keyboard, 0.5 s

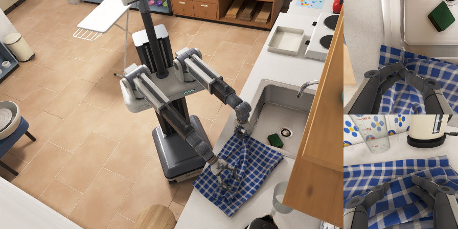R 87 1398 582, 59 50 -63, -76 7 -65, 44, tips 0 -31 146, 12 30 147, -12 30 147. L 175 1384 869, 0 100 0, 85 0 -52, 0, tips 0 5 144, 12 -4 146, -12 -2 147. Camera 2336, -14 78 61, 98 17 0

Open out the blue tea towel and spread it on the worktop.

R> a7 r22 s15 i4 q1 j9 z4 thumb 0 -2 0 index 0 2 0 middle 0 2 0
